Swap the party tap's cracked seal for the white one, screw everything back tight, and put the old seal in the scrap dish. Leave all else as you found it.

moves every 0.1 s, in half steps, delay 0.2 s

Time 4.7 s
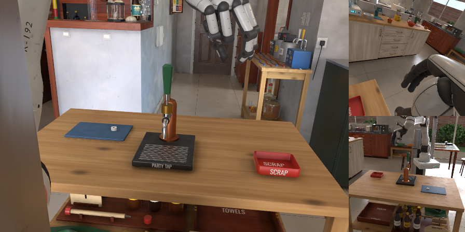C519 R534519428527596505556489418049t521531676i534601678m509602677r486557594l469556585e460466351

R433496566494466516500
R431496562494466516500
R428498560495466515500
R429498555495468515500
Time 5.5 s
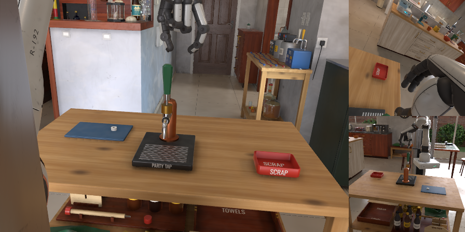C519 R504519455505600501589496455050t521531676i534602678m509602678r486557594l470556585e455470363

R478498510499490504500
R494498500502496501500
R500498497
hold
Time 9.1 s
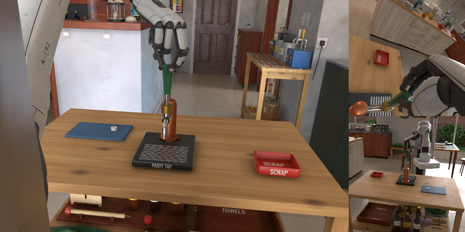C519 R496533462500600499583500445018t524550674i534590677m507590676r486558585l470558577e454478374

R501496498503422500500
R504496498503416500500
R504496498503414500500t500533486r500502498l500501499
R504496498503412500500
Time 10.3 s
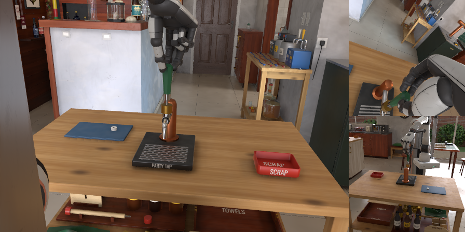C519 R496533460500600499545501589018t522549675i534588677m507589676r486560579l469560572e452460333

R508498509503446503500
R508498509503444503500
R508498509502442501500t503536485i497486495
R507498511502436501500
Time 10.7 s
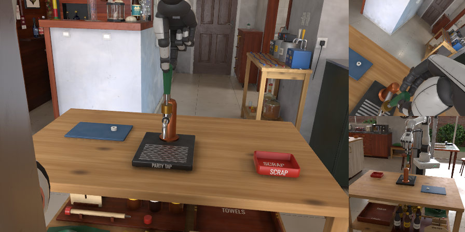C519 R496533460500600499506501600018t523548675i534587676m507589676r486560579l469560572e455461335

R507498511502432501500
R504498511502426501500
R504500511500422503500
R502500513500420503500
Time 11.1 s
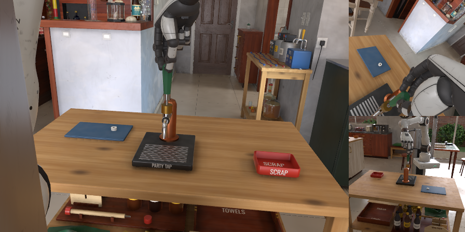C519 R497533460501600499460501592018t526548675i534588677m507587676r486560579l469560572e462464345

R501500511500422503500
R499500510500426503500
R499500510499432504500
R497500510497442503500t498527490i498487496m501491496
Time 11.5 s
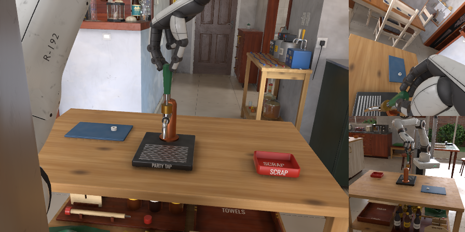C519 R497533460502600500415501553018t528548675i534589677m507587676r486560579l469560572e473473360

R495500509497464503500t499509498i499495499m500496499
R495500509499486502500t499499500i500499500m499500500
R496500505499496502500t498498500i499500500m499501500
R496500502t498499499i499501499m500503500
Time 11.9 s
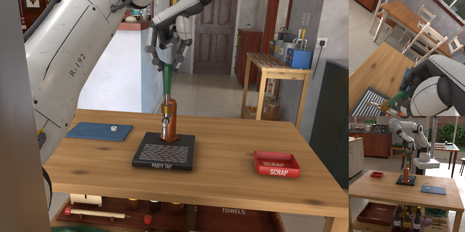C519 R498533461501600501401501515018t531549675i535590677m508587676r486560579l469560572e480485374

Rt498499499i499501499m500504500
Ri500501499m500502500
R498498499500504500500i500501500
R498498496500526500500t499501500
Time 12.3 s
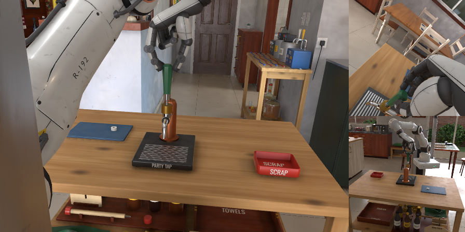C519 R497533462500600500401500513025t529544675i534592677m507589676r486560579l469560572e480487375

R498498496500550500500i500499500
R497496495501564498500i500498500
R497496495503572500500t500502500i500497500
R495494493504576498500
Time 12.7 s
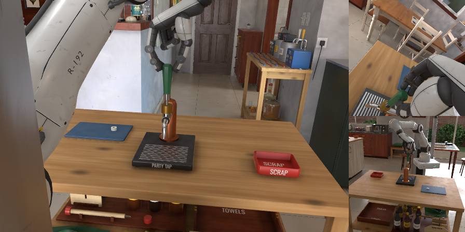C519 R497534462500600499405500531027t528543675i534593677m507590676r486560579l469560572e478481370

R497496495504578498500t500504499i500499500
R495496493504580498500t501504499
R495496496504576498500t501505498
R494496498504572498500
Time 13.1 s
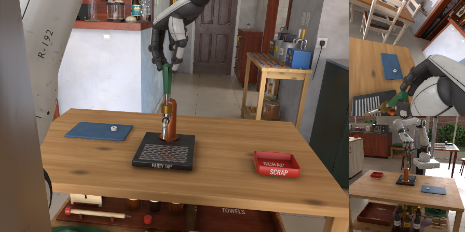C519 R497534462500600498437501577027t527542676i534590677m507590676r486560579l469560572e469468353

R494496498503566497500t502505498
R494496498503562497500
R496496499503556497500t502506499
R497498500501554496500r501500500l499500500
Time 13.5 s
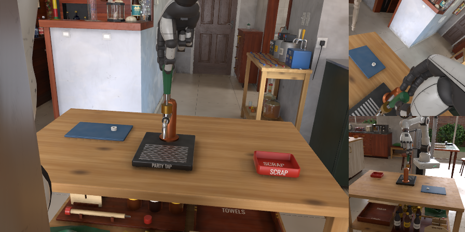C519 R497534461499600499486501599026t527543675i534590677m507590676r486560579l469560572e459462340

R497498500501552496500
R497498500501552496500t500505499r499500500l501500500
R497498500500552497500r499500500l501500500
R497498500500554497500t500505499
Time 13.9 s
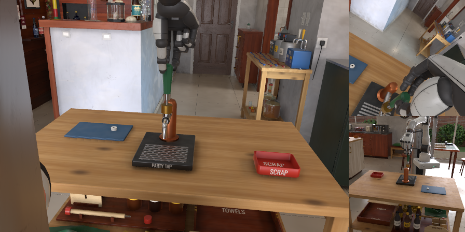C519 R496534461499600500528501596024t529544675i534590677m507590676r487560579l468560572e453460333

R497498500500558497500
R499498502500562497500
R499500502498570499500t500503499
R500500500498578499500
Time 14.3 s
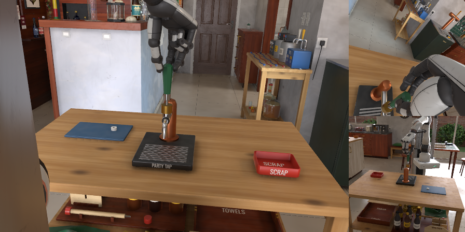C519 R496534461499600500564500577022t529547675i534590677m507590676r486560579l468560572e451460333

R500500500497584497500
R500500500497586497500t499501499m501498499
R500502500497586497500
R500502500496582499500t499501499m500497499
